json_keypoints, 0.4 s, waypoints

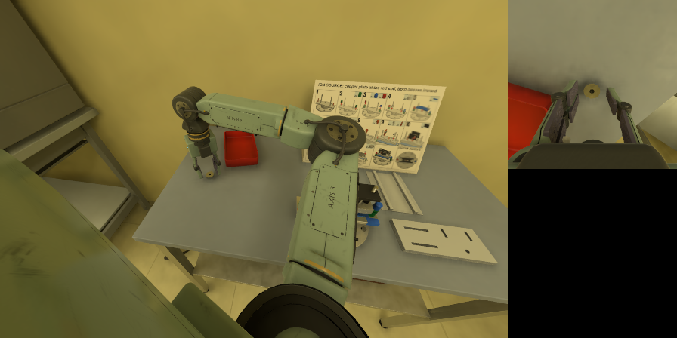R 502 419 885, 0 0 -100, -87 49 0, 48. Base. Head 33 45. Camera 224 44 1330, 59 39 -71, 55 -84 0
{"arm": {"points": [502.3, 419.3, 1004.7, 531.4, 402.2, 884.7, 472.3, 435.9, 884.8]}, "base": [0.0, 0.0, 0.000], "head": [0.578, 0.785]}

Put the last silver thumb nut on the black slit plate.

{"arm": {"points": [502.3, 419.2, 992.7, 531.4, 402.2, 872.6, 472.3, 435.9, 872.8]}, "base": [0.0, 0.5, 0.000], "head": [0.575, 0.786]}
